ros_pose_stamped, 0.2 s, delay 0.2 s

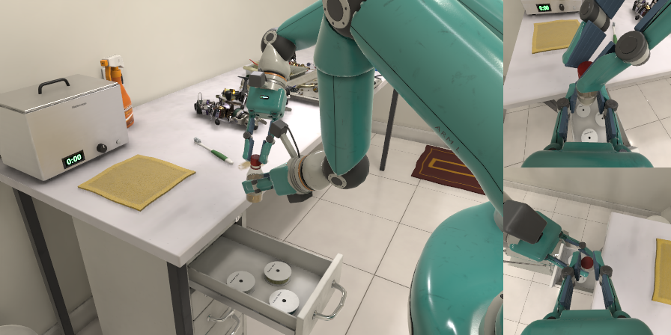R 558 -47 381, -14 60 -79, 97 26 3, 20. L 555 -48 316, 84 -22 -50, -26 -97 0, 33. Camera 199 549 724, 46 -75 -47, -85 -53 0
right_pose: {position: {x: 0.5583, y: -0.0469, z: 0.3815}, orientation: {x: -0.573, y: -0.753, z: -0.208, w: 0.249}}
right_gripper: {position: 0.0205}
left_pose: {position: {x: 0.5555, y: -0.0482, z: 0.3161}, orientation: {x: 0.859, y: -0.115, z: 0.495, w: 0.064}}
left_gripper: {position: 0.0326}

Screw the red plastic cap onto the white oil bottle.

right_pose: {position: {x: 0.5583, y: -0.0473, z: 0.3813}, orientation: {x: -0.572, y: -0.752, z: -0.210, w: 0.249}}
right_gripper: {position: 0.0124}
left_pose: {position: {x: 0.5556, y: -0.0486, z: 0.3159}, orientation: {x: 0.858, y: -0.115, z: 0.497, w: 0.064}}
left_gripper: {position: 0.0229}
